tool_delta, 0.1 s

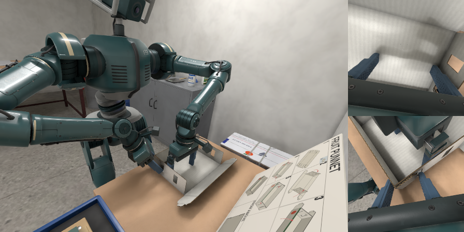R -26 413 474, 57 80 20, 34 -1 -94, 53. L 68 431 480, 1 100 -1, -71 0 -70, 110. Base. Camera 1274, 4 41 91, 100 -9 0

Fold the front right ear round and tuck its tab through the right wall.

R513495510501501499498 L497503515499499500499
